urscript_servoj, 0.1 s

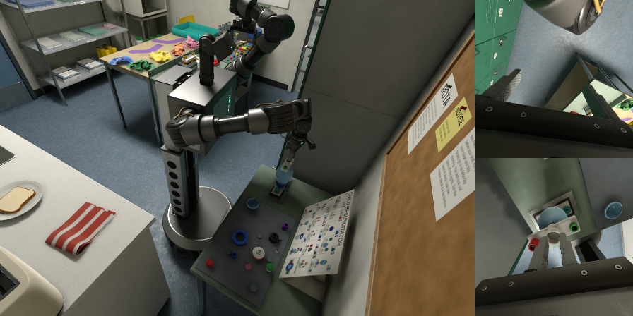R joints 113 -7 -110 85 -69 24 22, 504 36 1005, 0 0 -100, -33 -94 0, 21. L joints 140 -11 16 126 83 81 -161, 74 382 1361, -6 14 -99, -99 -12 4, 110. Torso joints 729. Base. Camera 484 -893 1807, -19 69 -69, 93 35 9
servoj([1.9646, -0.1218, -1.9250, 1.4756, -1.2045, 0.4258, 0.3754]) # right
rq_move(207) # right
servoj([2.4429, -0.1840, 0.2737, 2.2061, 1.4485, 1.4129, -2.8161]) # left
rq_move(0) # left
set_torso([0.729])
set_base([0.000, 0.000, 0.0000])

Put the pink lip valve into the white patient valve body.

servoj([1.9487, 0.0238, -1.9378, 1.6453, -1.1853, 0.3569, 0.3890]) # right
rq_move(193) # right
servoj([2.4434, -0.1792, 0.2730, 2.2064, 1.4458, 1.4096, -2.8224]) # left
set_base([0.000, 0.000, 0.0003])
